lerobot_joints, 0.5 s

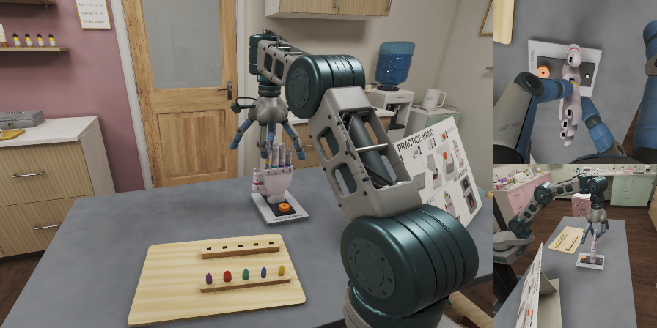R joints -14 7 39 49 38 91 5, 692 52 1050, 2 1 -100, 81 -59 1, 13, tips 0 -16 157, 102 0 153, 0 16 157, -102 0 153. Torso joints 574. Base. Camera 35 297 1322, 88 -25 -41, -27 -96 0
{"j1.pos": -13.9, "j2.pos": 7.0, "j3.pos": 39.1, "j4.pos": 48.9, "j5.pos": 38.1, "j6.pos": 90.7, "j7.pos": 5.0, "grip.pos": 8, "thumb_x.pos": 0.0, "thumb_y.pos": -16.0, "thumb_z.pos": 157.1, "index_x.pos": 102.4, "index_y.pos": 0.0, "index_z.pos": 153.1, "middle_x.pos": 0.0, "middle_y.pos": 15.9, "middle_z.pos": 157.5, "ring_x.pos": -102.2, "ring_y.pos": 0.0, "ring_z.pos": 153.2, "t1.pos": 574.2, "forward.pos": 0.0, "left.pos": 0.0, "turn_left.pos": 0.0}

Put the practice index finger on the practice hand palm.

{"j1.pos": -17.2, "j2.pos": 10.5, "j3.pos": 41.3, "j4.pos": 47.2, "j5.pos": 44.7, "j6.pos": 90.3, "j7.pos": -1.8, "grip.pos": 0, "thumb_x.pos": 0.0, "thumb_y.pos": -12.1, "thumb_z.pos": 155.2, "index_x.pos": 103.6, "index_y.pos": 0.0, "index_z.pos": 152.6, "middle_x.pos": 0.0, "middle_y.pos": 8.9, "middle_z.pos": 154.4, "ring_x.pos": -103.2, "ring_y.pos": 0.0, "ring_z.pos": 153.0, "t1.pos": 574.2, "forward.pos": 0.0, "left.pos": 0.0, "turn_left.pos": 0.0}
